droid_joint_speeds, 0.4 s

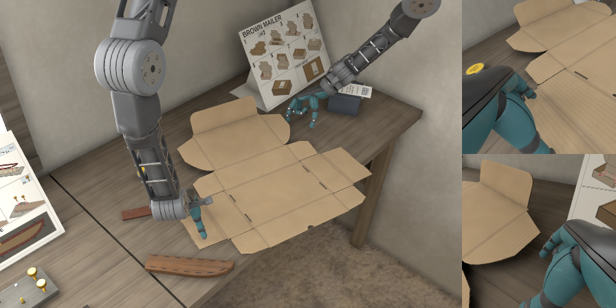R joints -16 36 -39 67 -58 30 102, 162 -207 27, -34 45 -83, 85 52 -7, 49, tips 15 3 124, 15 90 125, 6 43 74, -10 40 66. L joints -43 38 -42 61 25 38 16, -77 291 26, -9 -33 -94, -96 28 -1, 70, tips 15 12 123, 15 -101 125, 6 -43 74, -10 -40 66. Torso joints 692. Base. Camera -852 626 966, 67 -37 -65, -48 -88 1

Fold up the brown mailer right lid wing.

[0.07, -0.10, 0.00, -0.18, 0.03, 0.14, -0.08, 0.49, 0.000, 0.000, 0.000, 0.000, 0.000, 0.000, 0.000, 0.000, 0.000, 0.000, 0.000, 0.000, 0.10, -0.18, 0.00, -0.28, 0.06, 0.13, 0.15, 0.28, 0.000, 0.000, 0.000, 0.000, 0.000, 0.000, 0.000, 0.000, 0.000, 0.000, 0.000, 0.000, 0.000, 0.000, 0.000, 0.000]
